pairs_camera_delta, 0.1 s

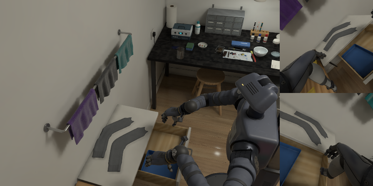R 183 188 1571, -3 72 69, -87 -37 34, 43, tips 14 18 124, 21 76 125, 4 76 125, -12 76 121, -27 78 110. L 102 366 1265, 6 73 68, 88 29 -39, 96, tips 15 12 123, 21 -106 124, 4 -106 125, -13 -107 122, -28 -104 102. Base. Camera 1458, -6 -73 -68

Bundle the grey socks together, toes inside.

R: position x=+0 y=+0 z=+0 rotation rx=+0.0 ry=+0.0 rz=-0.1 grip=+1 thumb thumb_x=+0 thumb_y=+0 thumb_z=+0 index index_x=-1 index_y=+0 index_z=+0 middle middle_x=+0 middle_y=+0 middle_z=+0 ring ring_x=+0 ring_y=+0 ring_z=+0 little little_x=+0 little_y=+0 little_z=+0 | L: position x=+0 y=+0 z=+0 rotation rx=+0.0 ry=+0.1 rz=+0.0 | base forward=+54 left=+0 turn_left=+0.2
